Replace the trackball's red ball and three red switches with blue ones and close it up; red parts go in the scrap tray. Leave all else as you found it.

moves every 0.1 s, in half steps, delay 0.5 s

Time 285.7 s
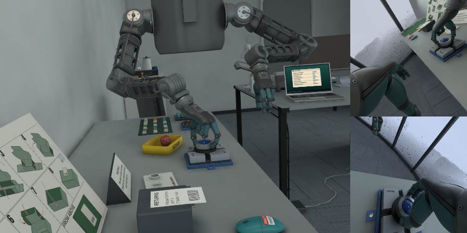C512 R521584517500600501579501439052t514512624i524578625m506578625r490543556e443536597 L581567563500600500494500600088t515505624i524402625m506401625r490460566e651515645

R501504502500606500500e568484476
R501504502501606502500t506523497e574472463
R505504504501606502500e569452442
R505504504501606502500e563434429
R504504502500606500500e570422429
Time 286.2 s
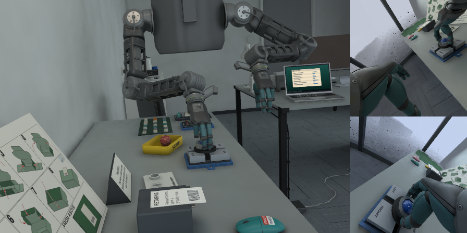C512 R521584517501600500498500400052t513512624i524578625m506578625r490543556e457545608 L581567563500600500494500600088t515505624i524402625m506401625r490460566e651515645

R504504502500600500500e573416437
R504502502500566500500
hold
hold
hold
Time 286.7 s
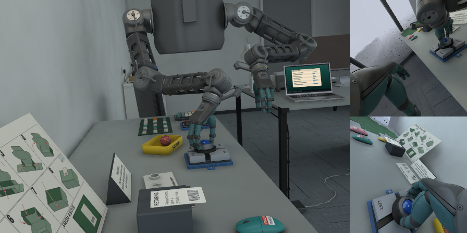C512 R520584517500600500418500442052t513512624i524578625m505578625r490543556e473535596 L580567563500600500494500600088t515505624i524402625m506401625r490460566e651515645

R502500499500500500500
hold
hold
hold
R500500500
hold
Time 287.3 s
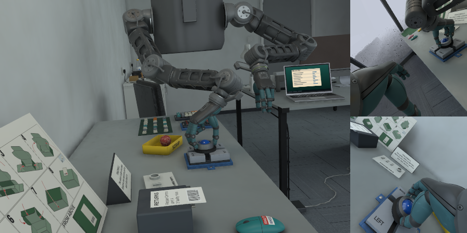C512 R520584517500600500403500477052t514512624i524579625m505579625r490543556e482524588 L581567563500600500494500600088t515505624i524402625m506401625r490460566e651515645

hold
R502500499
R500500500
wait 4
Rt502513499i499493499m500494499
Rt500501500i500499500m500499500
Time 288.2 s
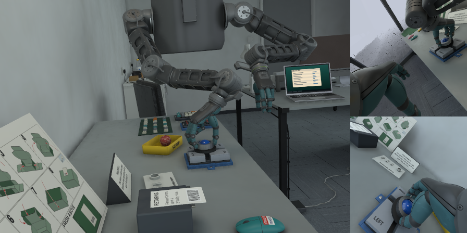C512 R520584517500600500403500477052t515512624i524579625m506578625r490543556e482524588 L581567563500600500494500600088t515505624i524402625m506401625r490460566e651515645

Rt500498500i500502500m500502500
Rt500496500i500504500m500504500
Rt500492500i500510500m500510500r500499502
Rt500490500i500512500m500512500r500499505
Rt500494500i500508500m501509500r500499505
Rt500498500r500499505
R503500501500488500500t500501500r500499505
R507500500500466500500r500499504e459506489
R506502498500440500500r500499503e420502474
R501502497500416500500e391500474
R498502501500402500500
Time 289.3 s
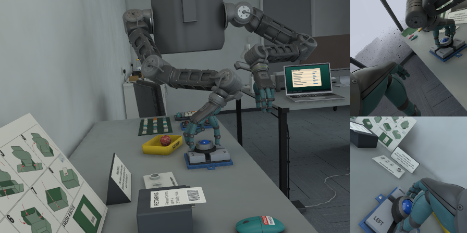C512 R520584517500600500403500477075t515501624i524591626m506591625r490542560e482524588 L581567563500600500494500600088t515505624i524402625m506401625r490460566e651515645

R499500503502396499500
R501500502502394499500
R499498498500394500500
R499498498500396500500
R502498499500396500500
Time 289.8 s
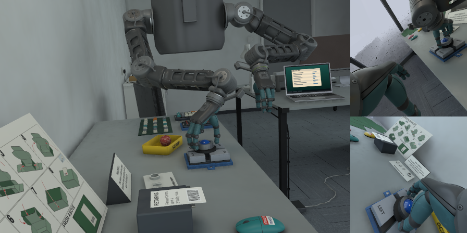C512 R521584517500600500419500442075t515502624i524591626m507592625r490540566e468525585 L581567563500600500494500600088t515505624i524402625m506401625r490460566e651515645

R501498497501398497500e433458490
R501498497501402497500
R499496496501410497500
R501498497502420499500
R499498496500428500500
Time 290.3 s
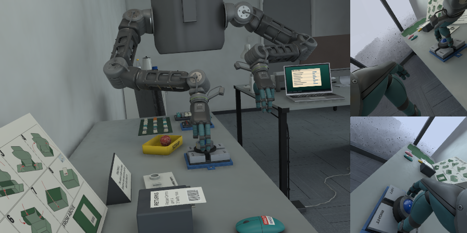C512 R521585518499600500499500400075t515502624i524591626m507592625r490540566e441524585 L581567563500600500494500600088t515505624i524402625m506401625r490460566e651515645

R499496496499432498500
R501498497501432497500
R502498499502432499500
R504498499500428500500
R503500501500420500500
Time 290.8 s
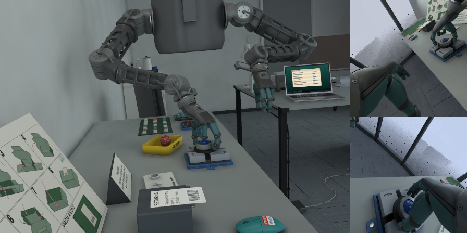C512 R521585518499600501574501433075t515502624i524591626m507592625r490540566e430513582 L581567563500600500494500600088t515505624i524402625m506401625r490460566e651515645

R501500502500410500500
R501500502500414500500
R502498499500424500500
R500500500500432500500
R500500500500452500500
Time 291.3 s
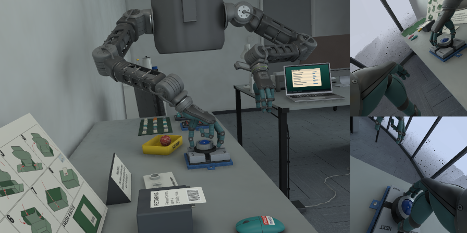C512 R521584517499600500599501488075t515502624i524591626m507592625r490540566e436511578 L581567563500600500494500600088t515505624i524402625m506401625r490460566e651515645

R500500500500478500500
R497500499499494503500
hold
Rt500503500i500498500m500498500
Rt500505500i500496500m500495500
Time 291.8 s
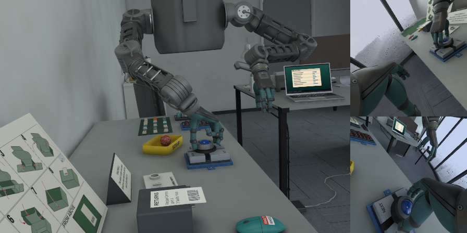C512 R521584518500600500583499556075t515502624i524591626m507592625r490540566e461508573 L581567563500600500494500600088t515505624i524402625m506401625r490460566e651515645

Rt500505500i500496500
Rt500505500i500496500m500495500
Rt500505500i500496500m500495500
Rt500505500i500495500m500495500
Rt500499500i500495500m500495500
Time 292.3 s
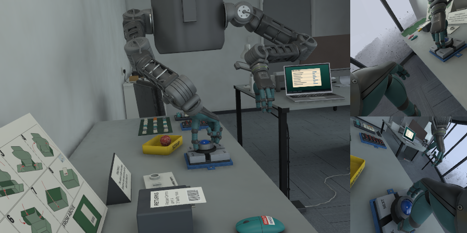C512 R522584518500600500577500564074t515502624i524591626m507591625r490540566e468506573 L581567563500600500494500600088t515505624i524402625m506401625r490460566e651515645

Rt500499500i500495500m500495500
Ri500495500m500495500
Ri500495500m500495500
Ri500495500m500495500
Ri499500500m500495500
